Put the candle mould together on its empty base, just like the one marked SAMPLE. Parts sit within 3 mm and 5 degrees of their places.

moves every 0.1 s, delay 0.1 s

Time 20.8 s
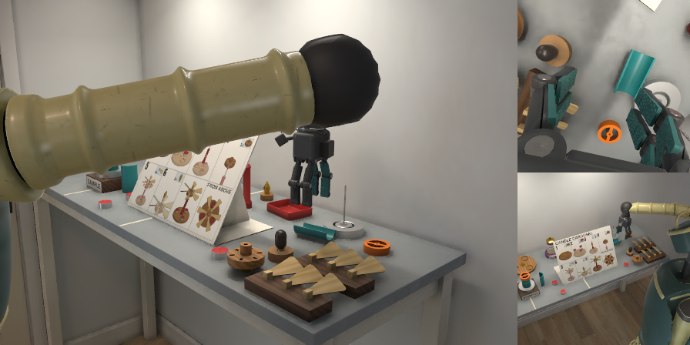C514 R532581527500600500557500582076e524509409

R500501503501500502500
R499503506503500505497
R499505509506500509500
R499506511509500512497
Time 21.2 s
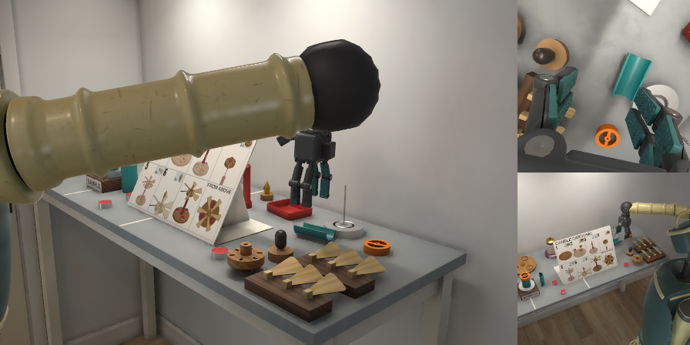C514 R532583529493600504557500582073e524512408

R499507511510501513500
R499506511510501514500
R499506511511501515500
R499506511511501515497
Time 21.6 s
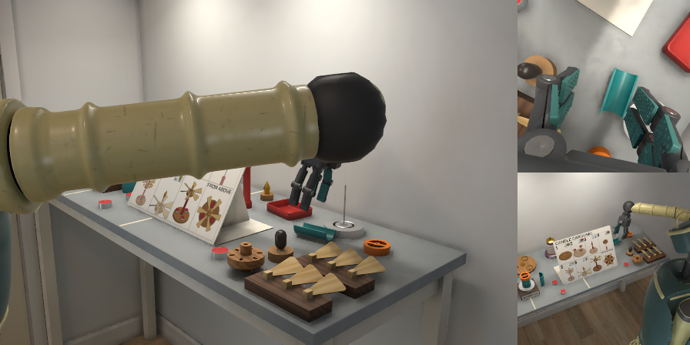C514 R532585534473594519558500582070e526523405

R499506511511501515500
R498505512511501515500
R499506511510501515500
R499506512510501514500
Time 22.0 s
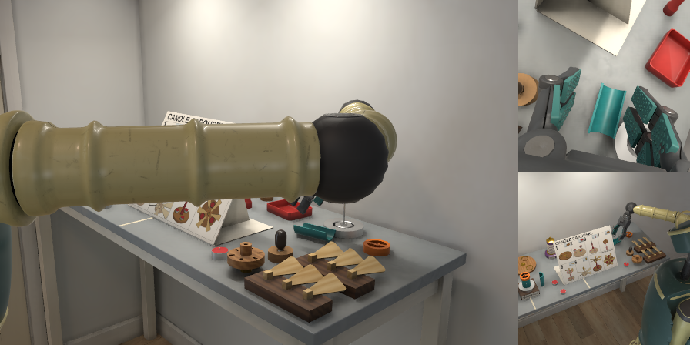C514 R531587539454582534559500581067e527535404

R499506512509501513500
R499506511507501511500
R499506511504501506500
R498506510502500502500
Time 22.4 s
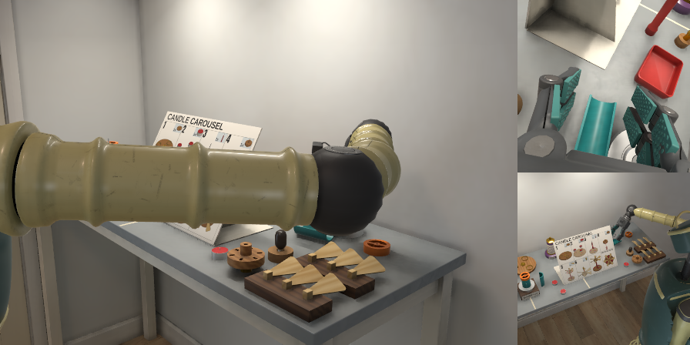C514 R531591544443571542560501580067e526545406

R499503506
hold
hold
hold
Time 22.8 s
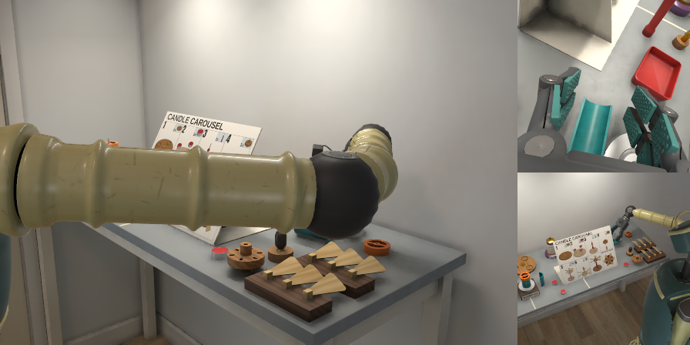C514 R531591545443570542560500580067e526545407

R499507501
R499514501
R500521501500501500500
R500524500
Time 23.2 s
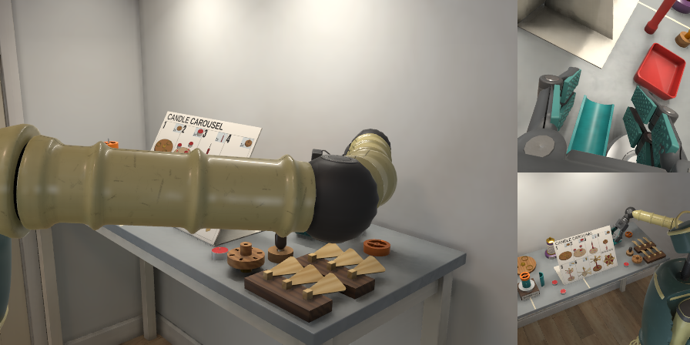C514 R531598545443571543561500580067e525548408

R499521500
R500514501
R500507501
hold
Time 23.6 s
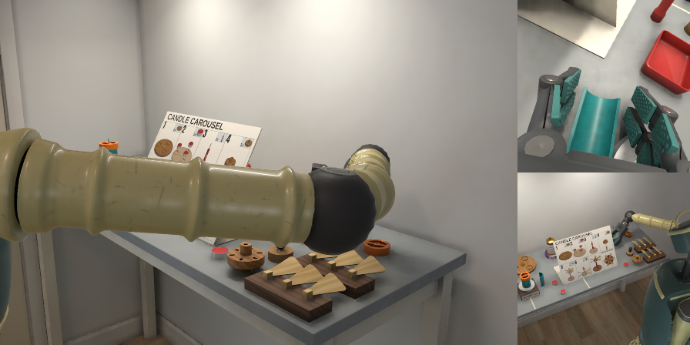C514 R531603545443570543561500580067e525551408

hold
R499500500500500499474
hold
R500499500500500500500
hold
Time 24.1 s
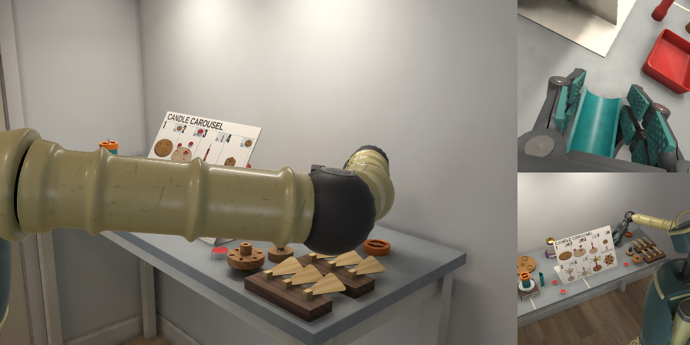C514 R531603545444571543561500580050e525551408

R498499501
R494498502
R490498504
R487498506
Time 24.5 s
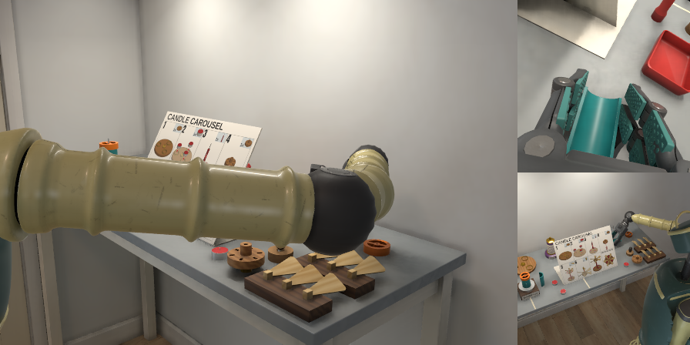C514 R530603546444571543561500579050e525551408

R485499507
R487500506
R491501504
R495502502
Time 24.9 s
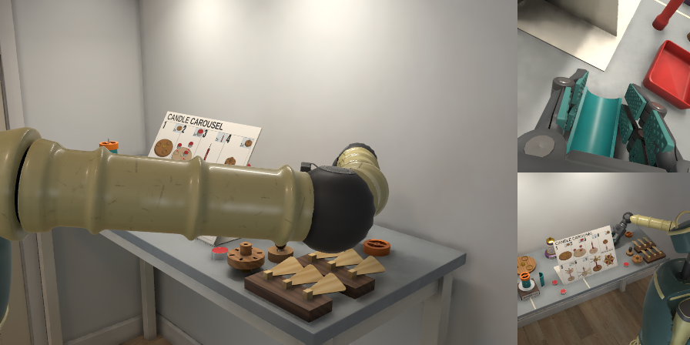C514 R524603549444571543561500580050e525551409

R497502501500500500518
hold
hold
hold
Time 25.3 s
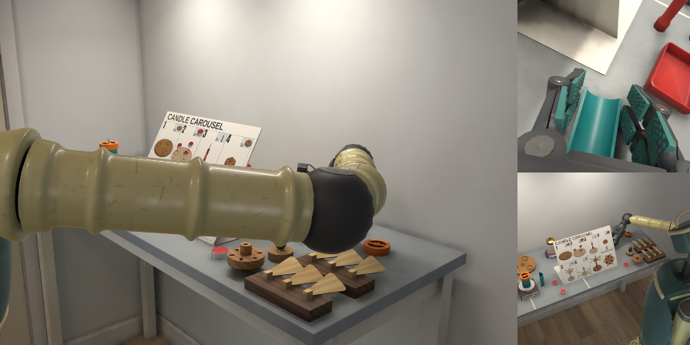C514 R523603549444571543561500579068e525551409

R502500498
R506500496
R511500492
R514500489
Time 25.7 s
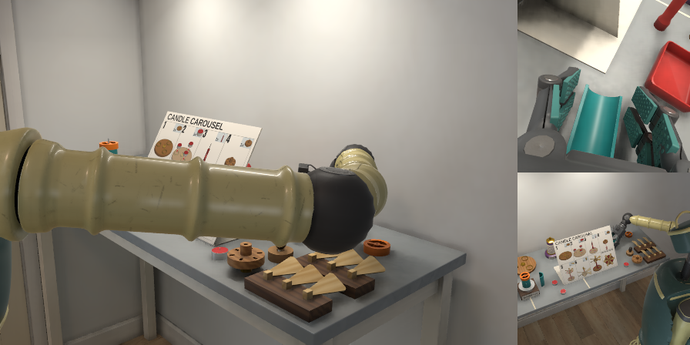C514 R526603547444571543561500580068e525551408

R514500489
R510500493
R506500496
hold
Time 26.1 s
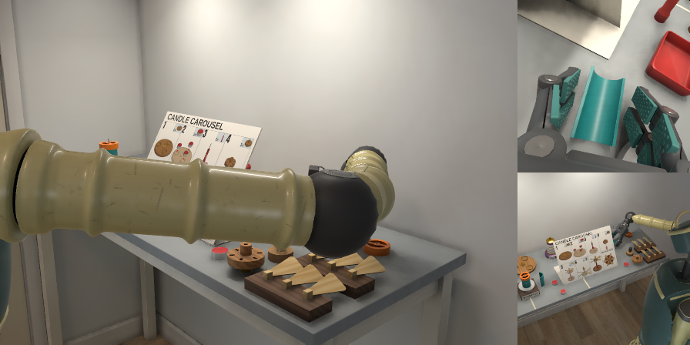C514 R530604544444571543561500580068e525551406

hold
hold
R499500501500500500473
hold
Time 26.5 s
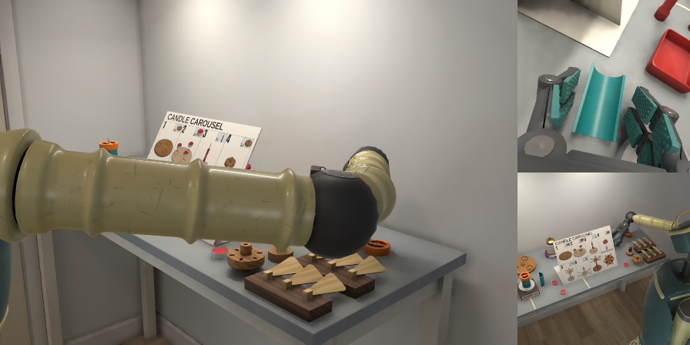C514 R531604544444571543561500579068e525551406

hold
hold
R500496500
R500489500
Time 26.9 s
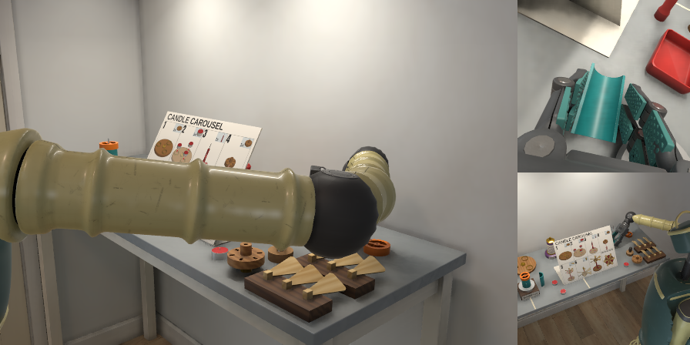C514 R530604544444571543561500579050e525551406

R500479500
R500470500
R500473500
R500486500
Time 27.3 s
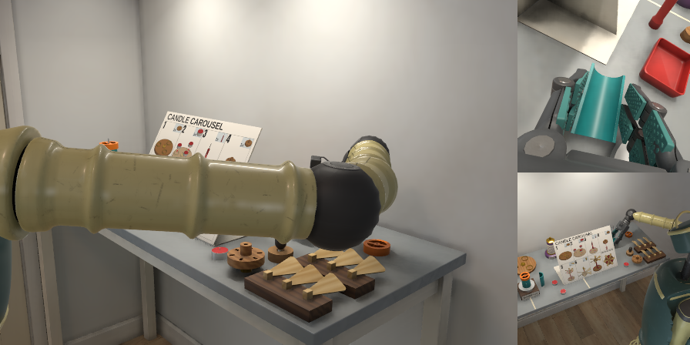C514 R531594544444571543561500579050e526546405

hold
hold
hold
R499497500500497495500
